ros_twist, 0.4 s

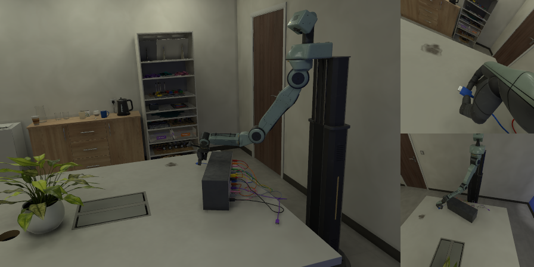R 605 -406 806, 16 -3 -99, -22 -98 -1, 6, tips 22 38 128, 24 72 131, 8 54 75, -13 52 67. Base. Camera 927 1598 1574, -16 -95 -26, -98 18 -5

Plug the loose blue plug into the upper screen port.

twist: {linear: {x: 0.000, y: 0.000, z: 0.086}, angular: {x: 0.00, y: 0.00, z: 0.00}}
gripper: {position: 0.000}
thumb: {thumb_x: 0.000, thumb_y: 0.000, thumb_z: 0.000}
index: {index_x: 0.000, index_y: 0.000, index_z: 0.000}
middle: {middle_x: 0.000, middle_y: 0.000, middle_z: 0.000}
ring: {ring_x: 0.000, ring_y: 0.000, ring_z: 0.000}
cmd_vel: {linear: {x: 0.000, y: 0.000}, angular: {z: 0.000}}
